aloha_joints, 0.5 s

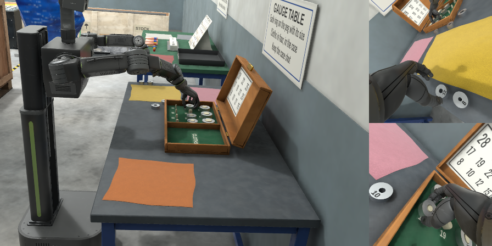R joints 102 2 -120 69 -106 54 -101, 634 46 25, -1 1 -100, 100 0 -1, 33, tips 12 16 104, 20 62 105, 5 62 105, -9 36 47, -18 35 43. L joints 109 100 -107 103 108 -61 -36, 416 464 66, 0 0 -100, -82 57 0, 50, tips 13 -8 105, 20 -71 105, 5 -70 105, -8 -34 56, -18 -33 50. Torso joints 650. Base. Camera 471 -1783 703, 7 92 -39, 100 -5 7
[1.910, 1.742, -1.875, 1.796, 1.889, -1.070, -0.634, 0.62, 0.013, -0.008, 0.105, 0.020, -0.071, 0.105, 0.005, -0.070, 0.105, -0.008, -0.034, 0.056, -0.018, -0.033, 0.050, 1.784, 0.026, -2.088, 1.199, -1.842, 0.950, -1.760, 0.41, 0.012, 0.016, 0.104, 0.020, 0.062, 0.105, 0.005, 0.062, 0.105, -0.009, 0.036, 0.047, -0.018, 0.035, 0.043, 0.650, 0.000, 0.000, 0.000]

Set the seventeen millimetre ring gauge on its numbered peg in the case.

[1.910, 1.741, -1.875, 1.796, 1.889, -1.070, -0.634, 0.63, 0.013, -0.008, 0.105, 0.020, -0.071, 0.105, 0.005, -0.071, 0.105, -0.008, -0.034, 0.056, -0.018, -0.033, 0.049, 1.783, 0.028, -2.089, 1.202, -1.844, 0.948, -1.757, 0.51, 0.012, 0.012, 0.104, 0.020, 0.067, 0.105, 0.005, 0.067, 0.105, -0.009, 0.035, 0.047, -0.018, 0.035, 0.043, 0.650, 0.000, 0.000, 0.000]
